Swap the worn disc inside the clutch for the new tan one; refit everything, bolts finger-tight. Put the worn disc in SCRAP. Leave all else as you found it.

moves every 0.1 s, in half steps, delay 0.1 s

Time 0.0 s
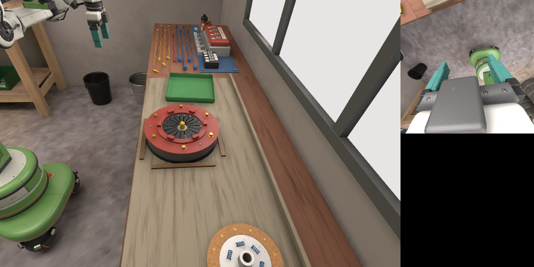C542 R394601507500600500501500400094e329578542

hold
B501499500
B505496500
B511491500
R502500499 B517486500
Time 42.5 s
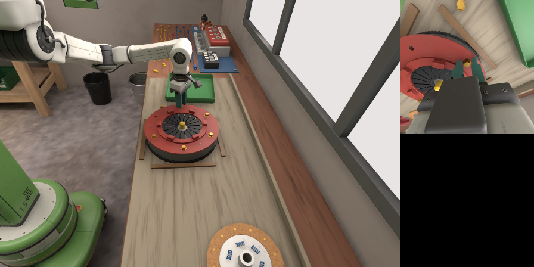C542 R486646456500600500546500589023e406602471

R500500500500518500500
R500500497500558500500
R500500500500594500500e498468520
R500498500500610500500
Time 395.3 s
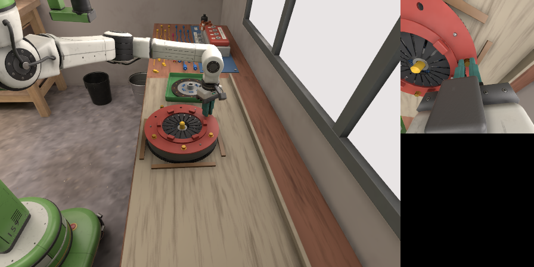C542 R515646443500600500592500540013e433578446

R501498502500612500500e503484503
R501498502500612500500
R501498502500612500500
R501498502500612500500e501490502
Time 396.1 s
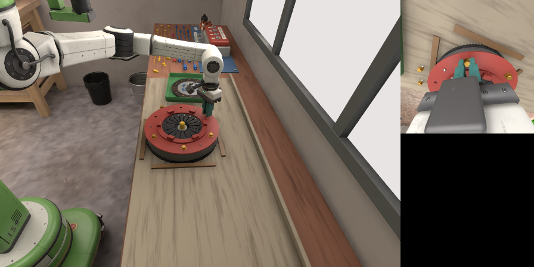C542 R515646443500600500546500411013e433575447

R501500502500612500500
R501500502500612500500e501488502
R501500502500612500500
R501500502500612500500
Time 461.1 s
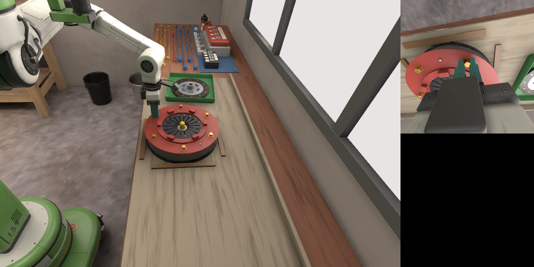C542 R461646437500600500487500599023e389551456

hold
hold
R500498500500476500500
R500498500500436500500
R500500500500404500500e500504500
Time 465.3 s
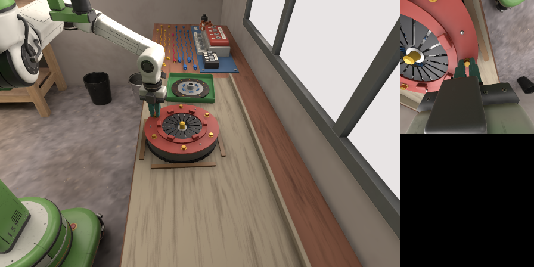C542 R461646437500600500405500531013e388553456

R500500500500596500500e506488500
R498500501500574500500
R498500501500550500500
R498500501500536500500
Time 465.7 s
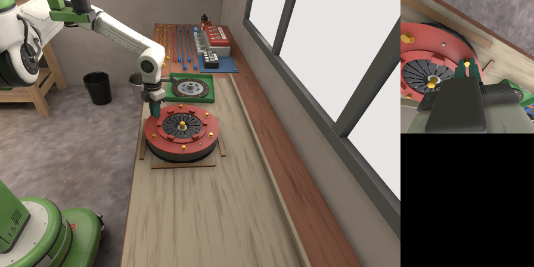C542 R461646437500600500439500579013e389552456

R498500501500532500500
R498500501500522500500
hold
hold
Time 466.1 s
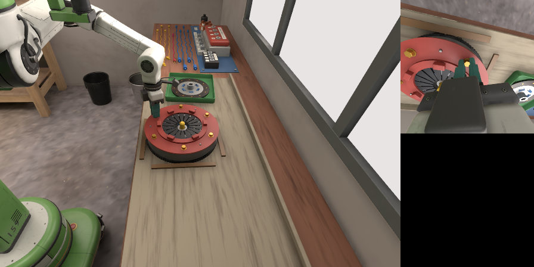C542 R461646437500600500455501589013e388552456

R498500501501500502511
hold
hold
hold
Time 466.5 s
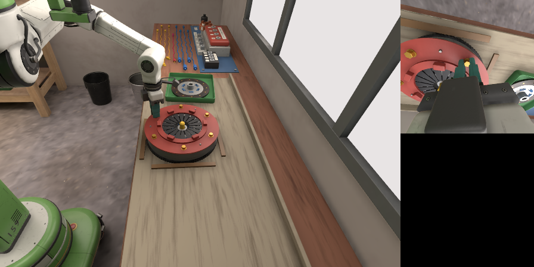C542 R461647437500600500454500589014e389552456

hold
hold
R502496499
R502486499
R499474498
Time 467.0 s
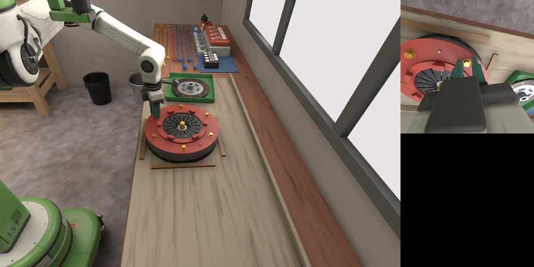C542 R461646437499600500455500589024e389551456

R496460501
R491452505500500500540
R474452516500500500540e467460491
R457456526500500500540
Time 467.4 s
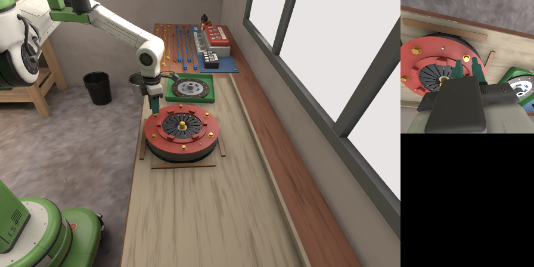C542 R458637439500600500455500589024e384545455

R442460533500500500540
R439462536500500500540
R437464537500500500540
R436466536500500500540e429470471
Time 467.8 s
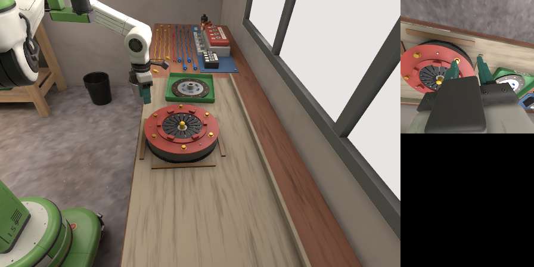C542 R448629445500600500455500589054e370539450

R437466537500500500535e436472470
R440466535e440476469
R454474529e455482475
R470484517
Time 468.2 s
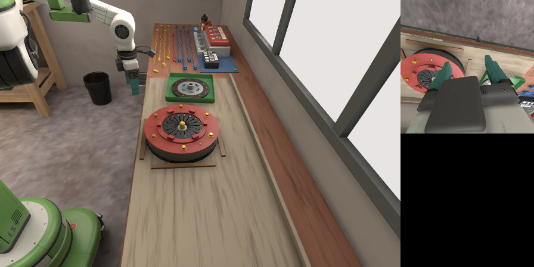C542 R435622452500600500455500589089e357533444

R486490509
R494496502
hold
hold
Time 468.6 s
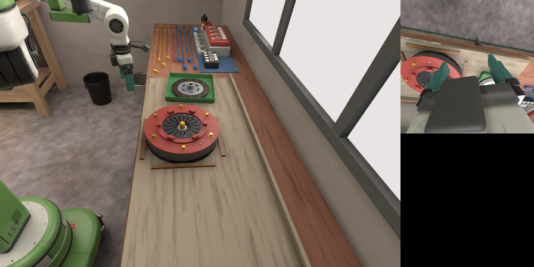C542 R432621454500600500455500589094e356533443

hold
hold
hold
hold
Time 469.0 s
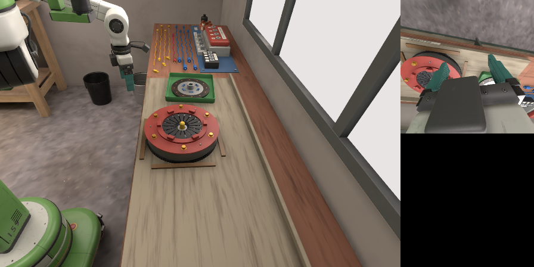C542 R432621454500600500455500589094e356533443

hold
hold
hold
hold
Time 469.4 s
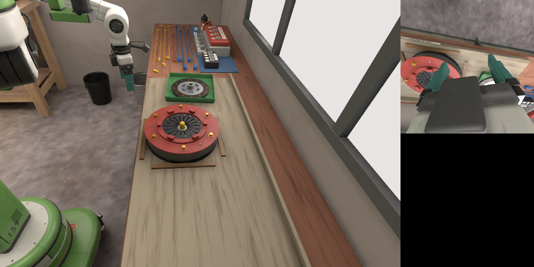C542 R432621454500600500455500589094e356533443

done
